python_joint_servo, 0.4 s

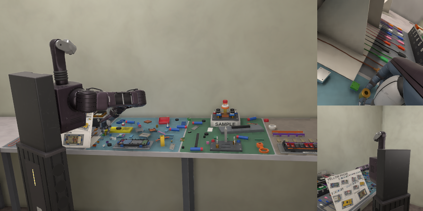R joints 82 10 -105 83 123 -56 -53, 376 110 17, -22 -11 -97, -42 91 0, 7, tips 13 25 104, 13 52 105, 5 37 63, -9 34 55, -18 33 50. Torso joints 610. Base. Camera -813 -1356 669, 73 63 -26, 64 -77 -5
arm.servo_j([1.424, 0.169, -1.837, 1.446, 2.149, -0.982, -0.919])
arm.gripper.move(0.007)
arm.move_thumb(0.013, 0.025, 0.104)
arm.move_index(0.013, 0.052, 0.105)
arm.move_middle(0.005, 0.037, 0.063)
arm.move_ring(-0.009, 0.034, 0.055)
arm.move_little(-0.018, 0.033, 0.050)
torso.move(0.610)
base.move(0.000, 0.000, 0.000)

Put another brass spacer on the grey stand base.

arm.gripper.move(0.000)
arm.move_thumb(0.013, 0.031, 0.103)
arm.move_index(0.014, 0.044, 0.103)
arm.move_middle(0.005, 0.037, 0.060)
arm.move_ring(-0.009, 0.034, 0.053)
arm.move_little(-0.018, 0.033, 0.048)
